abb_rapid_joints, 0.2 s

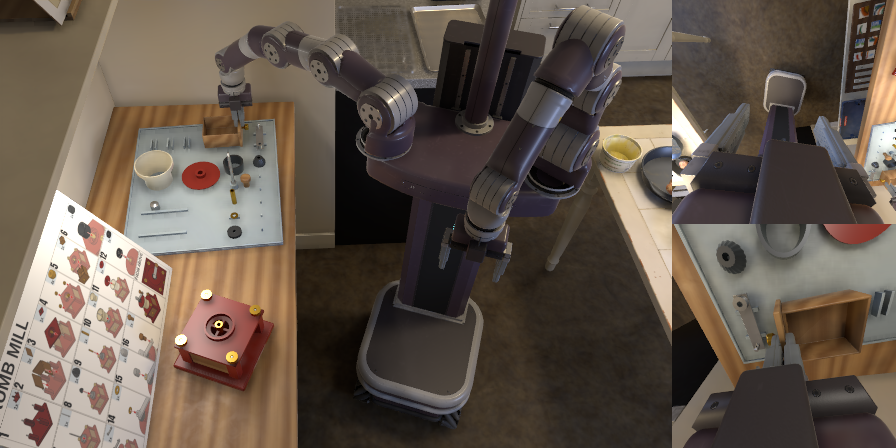R joints 115 77 12 41 0 49 -139, -167 -686 81, 0 -1 -100, 40 -92 1, 7. L joints -25 7 16 117 0 40 24, 344 55 337, 0 0 -100, 0 -100 0, 94. Torso joints 880. Base. Camera 1048 -1 1292, -60 -18 -78, -30 95 0
T_ROB_R: MoveAbsJ [114.7,76.8,12.4,41.4,0.5,48.7,-138.6], vmax, fine, tool0;
T_ROB_R: g_MoveTo 7.2;
T_ROB_L: MoveAbsJ [-24.6,6.7,15.9,117.0,0.1,40.3,24.4], vmax, fine, tool0;
T_ROB_L: g_MoveTo 94.0;
Set_torso [879.6];
Set_base [0.0,0.0,0.0];

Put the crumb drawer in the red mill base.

T_ROB_R: MoveAbsJ [113.6,67.2,16.8,49.5,0.4,45.8,-135.7], vmax, fine, tool0;
T_ROB_R: g_MoveTo 0.0;
T_ROB_L: MoveAbsJ [-24.4,6.7,15.9,117.0,0.2,40.3,24.3], vmax, fine, tool0;
